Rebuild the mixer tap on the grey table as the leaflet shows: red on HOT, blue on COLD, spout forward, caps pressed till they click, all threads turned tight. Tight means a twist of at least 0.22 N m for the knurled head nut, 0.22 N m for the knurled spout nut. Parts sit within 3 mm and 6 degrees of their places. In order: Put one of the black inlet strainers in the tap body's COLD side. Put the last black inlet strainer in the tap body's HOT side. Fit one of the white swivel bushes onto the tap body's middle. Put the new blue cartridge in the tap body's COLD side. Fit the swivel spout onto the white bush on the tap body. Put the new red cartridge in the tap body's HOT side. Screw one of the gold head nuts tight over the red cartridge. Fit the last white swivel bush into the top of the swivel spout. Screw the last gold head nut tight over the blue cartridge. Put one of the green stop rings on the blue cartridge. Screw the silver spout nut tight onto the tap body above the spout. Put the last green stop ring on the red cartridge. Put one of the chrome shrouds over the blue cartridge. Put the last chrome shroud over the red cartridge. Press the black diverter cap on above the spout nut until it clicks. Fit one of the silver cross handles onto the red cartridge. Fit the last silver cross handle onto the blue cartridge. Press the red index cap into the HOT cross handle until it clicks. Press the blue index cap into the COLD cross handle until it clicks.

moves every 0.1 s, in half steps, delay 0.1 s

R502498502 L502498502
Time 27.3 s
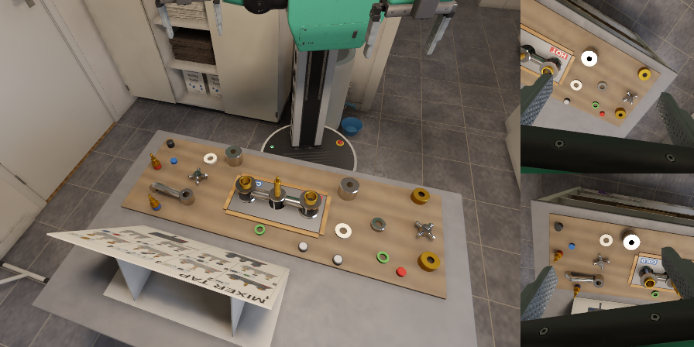C554 R457591424501600501600499504110e401567492 L564584384500600499600500503110e643544432

B504500495
B513499482
B525497465
B535495451
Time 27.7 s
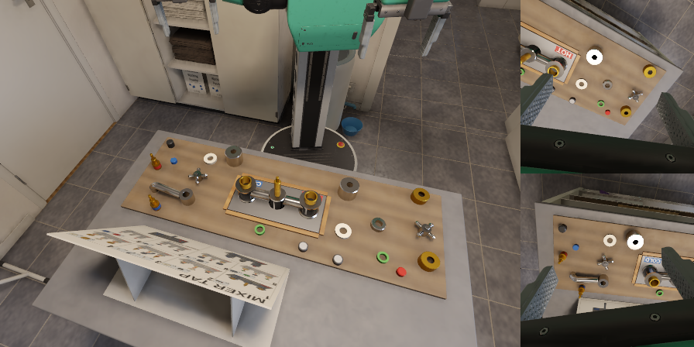C554 R452590425500600500600500498110e399567495 L556583379500600499600500497110e637544421

B542494441
B544493437
L503496508 B544493438
B539494444
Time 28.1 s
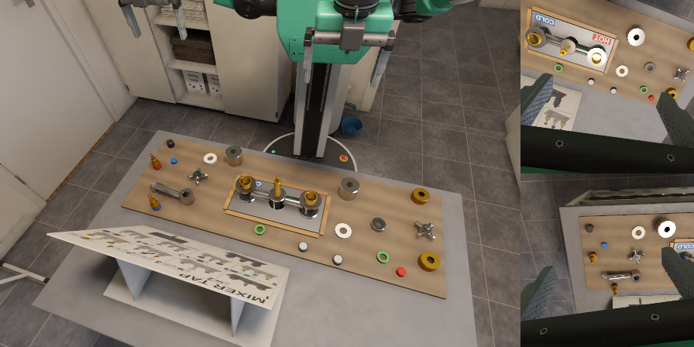C554 R427591427501600501597499477110e393567506 L520584360500600499597499476110e613544389

B531496455
B521498471
B509499488
hold
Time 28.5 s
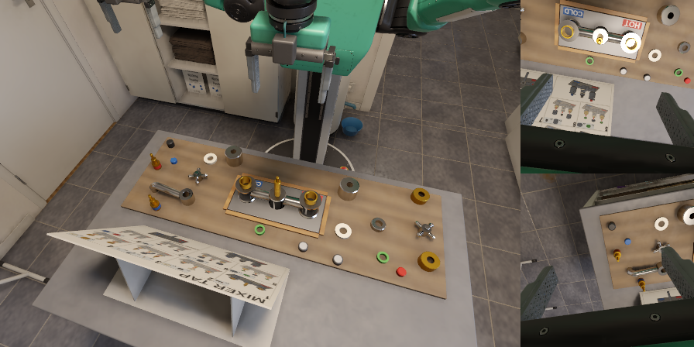C554 R420591429501600501595499470110e390567512 L507584355501600499595499469110e599543375

hold
hold
hold
hold
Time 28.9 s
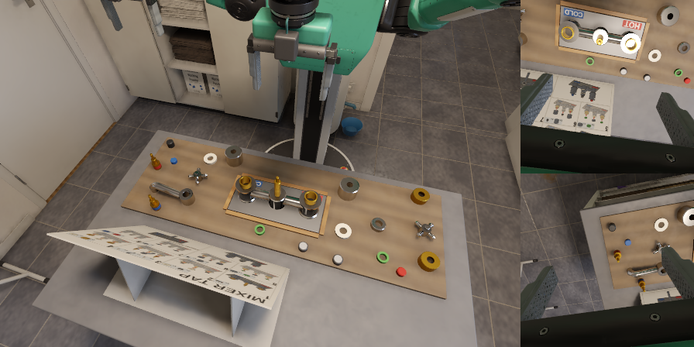C554 R420591430501600500595499470110e390567512 L508584356500600499595500470110e599544375

hold
hold
hold
hold
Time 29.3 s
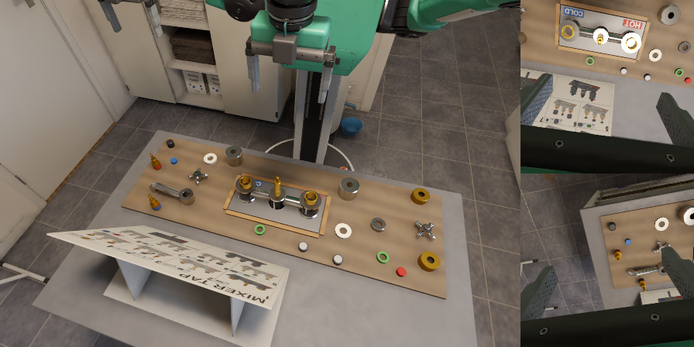C554 R420591430501600500595499470110e390567512 L508584356500600499595500470110e599544375

R509504493 L509504495
R518510484e498494480 L517514488
R534518470e498492464 L533524478
R547528455e500486448 L546534469
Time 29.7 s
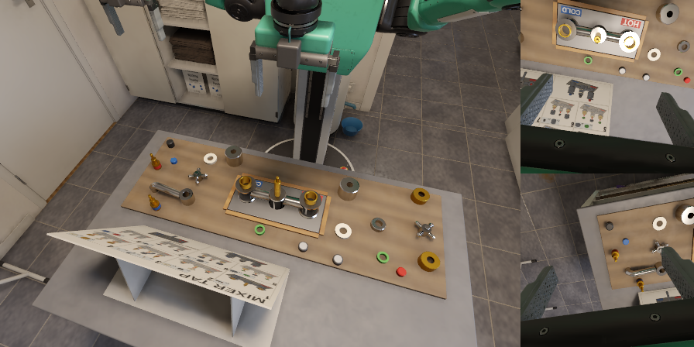C554 R424594426501600501595499470110e390566508 L511587353500600499595500470110e602546373

R559538442500502500500 L557546458500498500500
R564544435498504500500 L564554453500494500500
R566544433498506500500 L566556451500492500500
R568544433498510500500e523456418 L566556451500492500460e548532489
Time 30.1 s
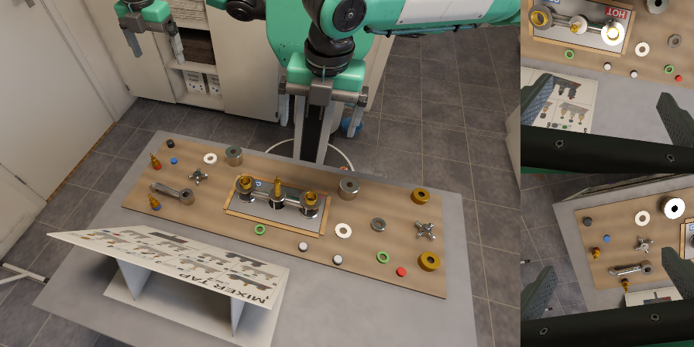C554 R437603412500600501595500467110e392558493 L524599343500600499596500473110e614553370

R568544433498512500500e528458415 L564556451500492500460e545530491
R568546433498512500500e530466409 L566554451500494500460e543534491
R566546433498512500500e535472405 L566556449500492500469e541536493
R566546431498512500460e541478406 L566558449500492500500e539536494
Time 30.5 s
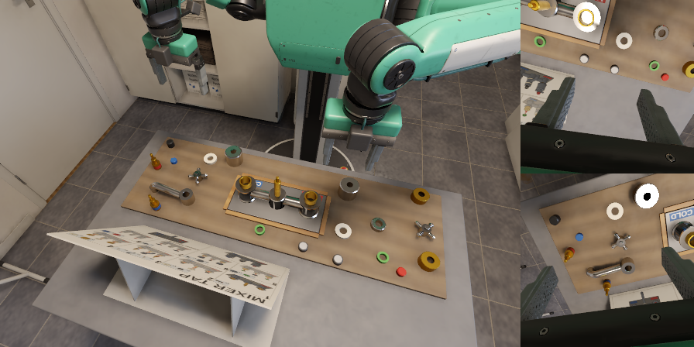C554 R452614397500600501591500459110e399550473 L538611331500600500598500479045e624560369

R566546433498512500460e545484404 L564558451500492500500
R566544433498512500460e547492405 L564556451500492500500
R566544433498512500463e549498405 L564554453500492500500
R566546433498512500500e553504407 L559552456498494500500
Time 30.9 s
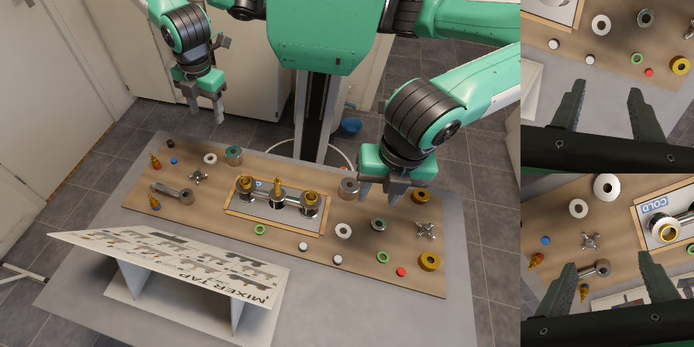C554 R466625382500600501587501451045e410548452 L552625319500600500599500485045e633567368

R564546433498512500500e557508410 L553548462498496500500
R564546433498514500500e560514412 L544542467500496500500
R564544433498514500500e562520416 L535534474
R562546433498512500500e563526421 L526526481
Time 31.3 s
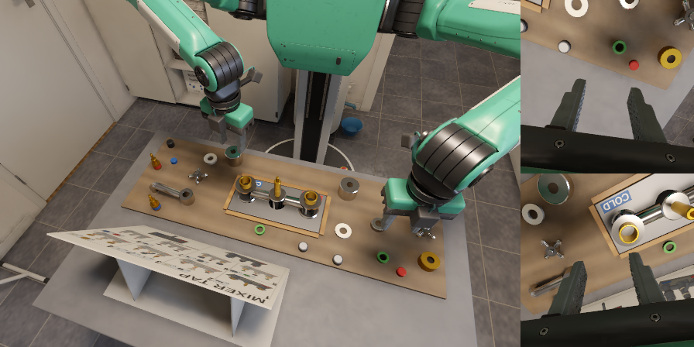C554 R481636366500600501582501442045e423550433 L563635311500600500599500487045e637573368

R562546433498512500500e567530425 L515516490
R562546433498512500500e569536427 L509508495
R562544435498512500500e570540431
R562546435498514500500e574546436
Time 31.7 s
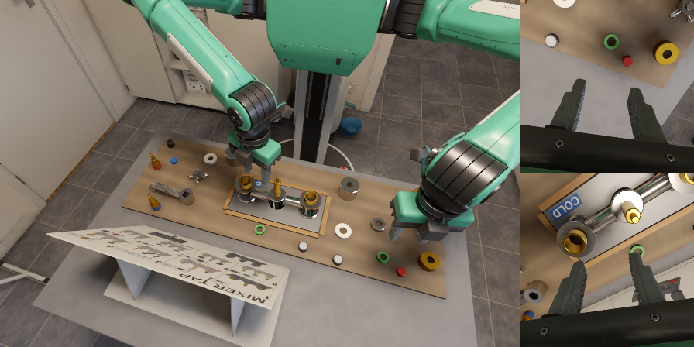C554 R495646351500600501576501435045e439557417 L565638309500600500599500487045e638574368

R562546433498514500500e577550440 L498498504
R562546433498512500500
R560544434498510502500
R555544438498508502500
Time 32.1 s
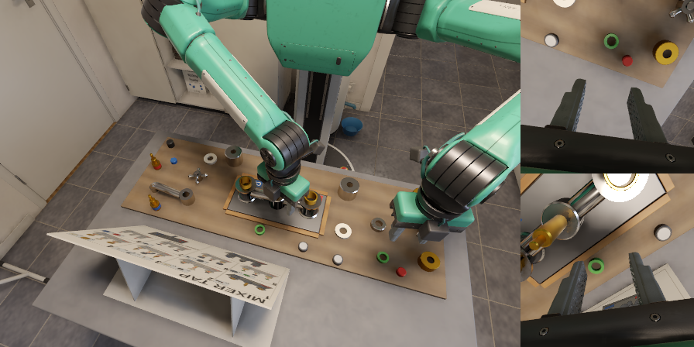C554 R510657336500600502570501429045e456569405 L565638309500600500599500487045e638574368

R551540443
R544534451496502500500
R533526461
R523520470498502500500
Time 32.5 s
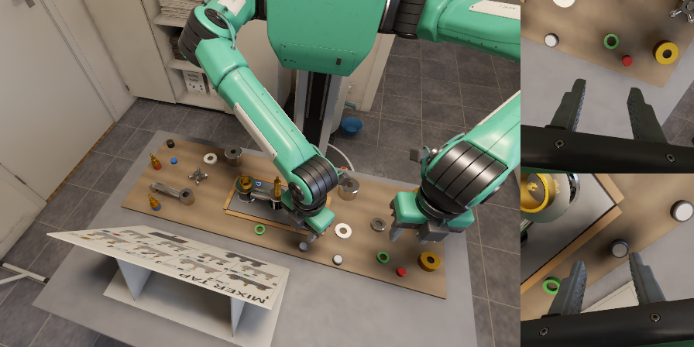C554 R520666325500600501568501427045e471581399 L565638309500600500599500487045e638574368

R514512481
R507508491
R502502496
hold
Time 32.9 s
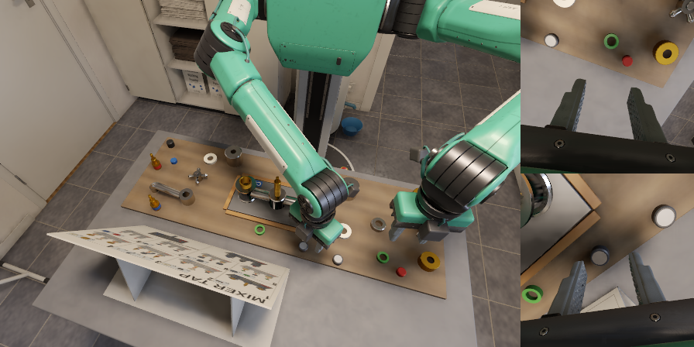C554 R523669322500600501568500427045e476585398 L565638309500600500599500487045e638574368

hold
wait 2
R496496504 L500496504
R495496506 L497496506
L497496506
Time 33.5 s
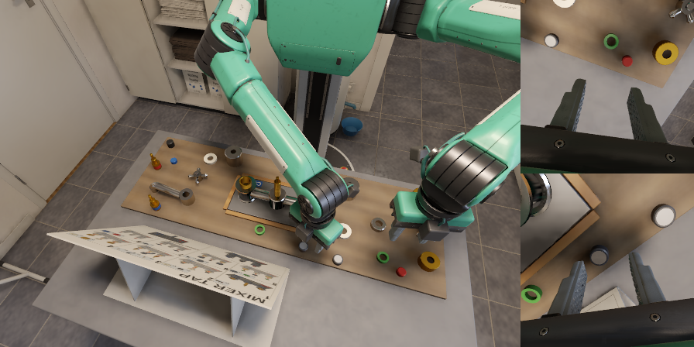C554 R523668322500600500568500427045e475585398 L565637309500600500599500487045e638574368

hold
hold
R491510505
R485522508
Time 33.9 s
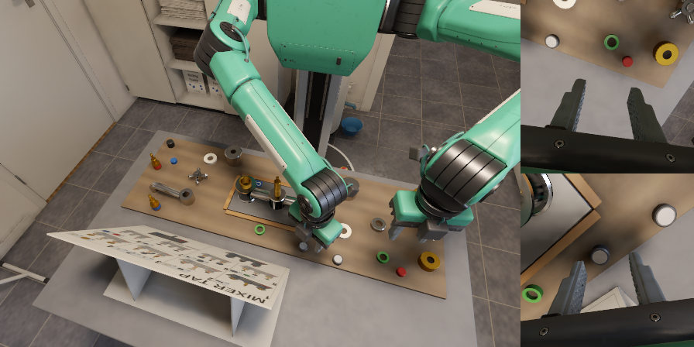C554 R522669322500600500568500427045e474585398 L565637309500600500599500487045e638574368

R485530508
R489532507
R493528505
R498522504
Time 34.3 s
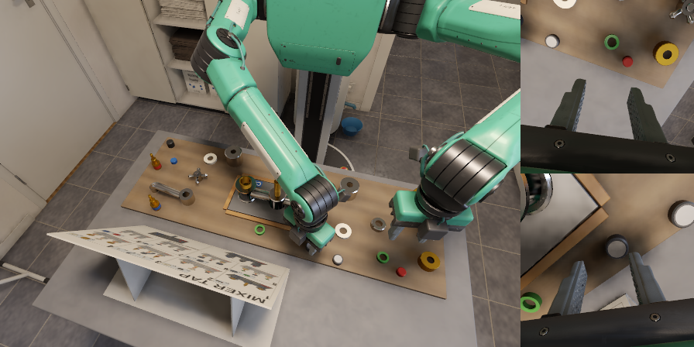C554 R520676323500600500568500427045e473589397 L565637309500600500599500487045e638574368

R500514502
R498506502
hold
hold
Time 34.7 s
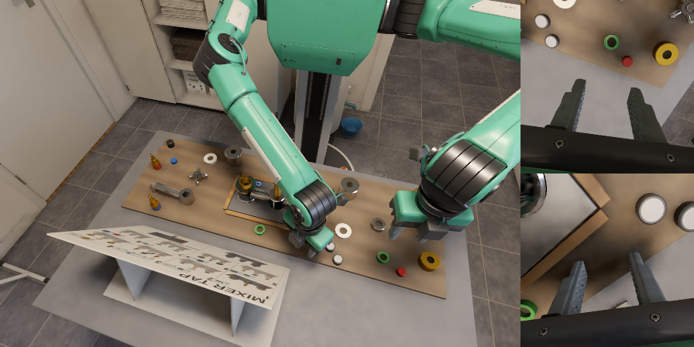C554 R520679323500600500568500427045e473591397 L565637309500600500599500487045e638574368

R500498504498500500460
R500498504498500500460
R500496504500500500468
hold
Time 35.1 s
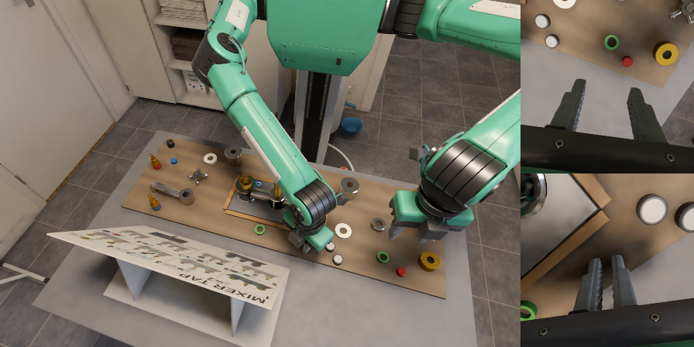C554 R520679323500600500568500427000e473590397 L565637309500600500599500487045e638574368

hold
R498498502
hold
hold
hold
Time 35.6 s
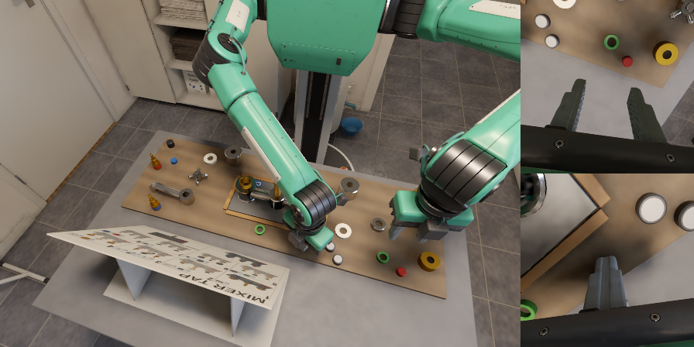C554 R520679323500600500568500427000e473591397 L565637309500600500599500487045e638574368

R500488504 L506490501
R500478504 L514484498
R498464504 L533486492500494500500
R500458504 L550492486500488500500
